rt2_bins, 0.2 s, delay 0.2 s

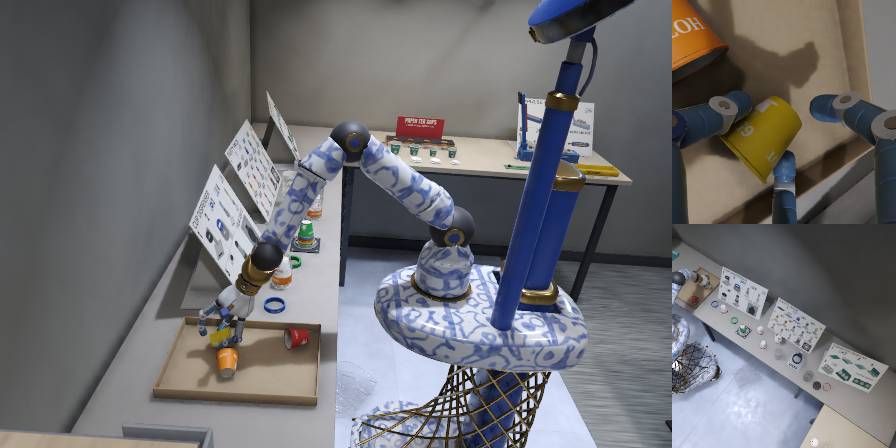R 624 149 42, 48 14 -87, 66 -71 25, 49, tips 0 -34 146, 25 15 146, -30 18 147. Base. Camera 359 1111 877, -1 -89 -46, -100 -3 7

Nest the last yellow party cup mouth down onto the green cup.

0 129 128 128 127 130 127 154 128 128 128 128 128 128 129 127 128 128 128 128
